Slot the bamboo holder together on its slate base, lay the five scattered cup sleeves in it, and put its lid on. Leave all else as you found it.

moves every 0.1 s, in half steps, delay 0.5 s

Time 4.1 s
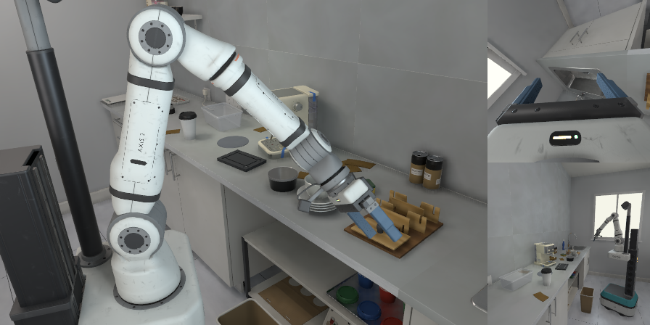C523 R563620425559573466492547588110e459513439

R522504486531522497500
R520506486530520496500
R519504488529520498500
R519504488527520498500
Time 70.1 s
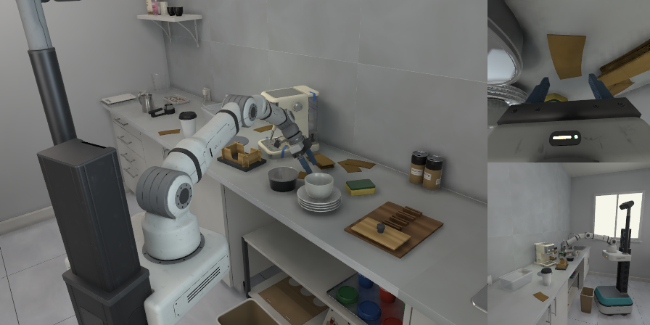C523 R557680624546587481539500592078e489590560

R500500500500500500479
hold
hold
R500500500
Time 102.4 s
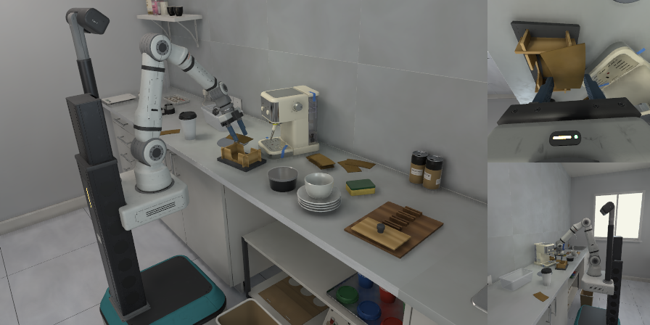C523 R484661677536589472567497574059e411546647

hold
hold
R502500500
hold
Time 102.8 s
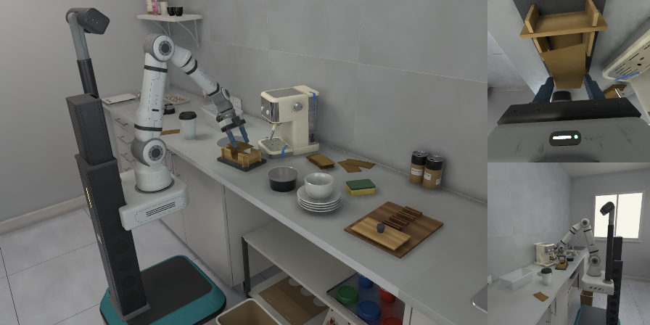C523 R485663671535586463573500569059e413547648

hold
R500500502
hold
hold
R500518498
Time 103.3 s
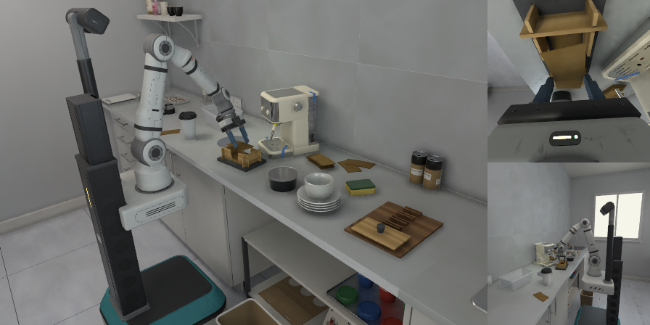C523 R485663671535586463572500569059e413547648

R501538496
R503548497
R502546498
R500544500
R500542500
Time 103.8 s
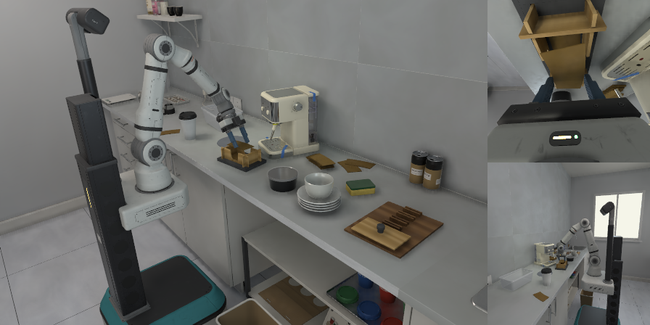C523 R485663671535586464572500569059e414547648

R500526500
hold
hold
hold
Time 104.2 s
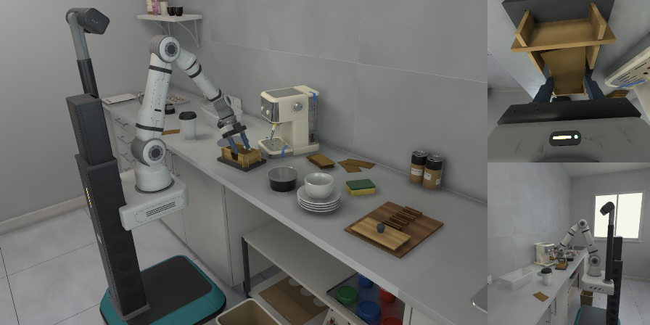C523 R485674670535586463572500569059e420550653

hold
R500500500500502500510
R500500500500502500508
hold
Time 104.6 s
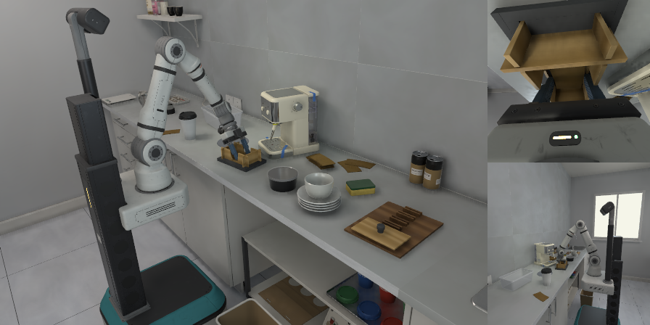C523 R485677670535586464572500569059e422551655

hold
hold
hold
hold
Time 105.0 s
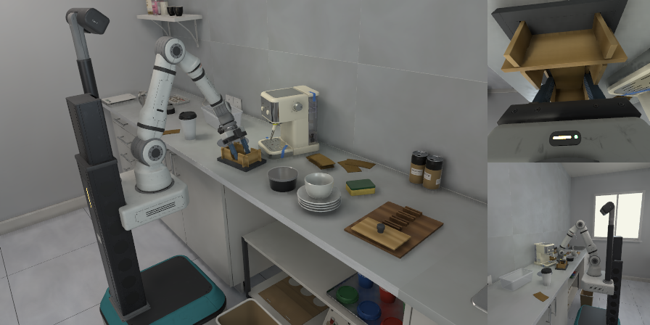C523 R485677670534586463573500568066e422551655

hold
hold
hold
R500460500
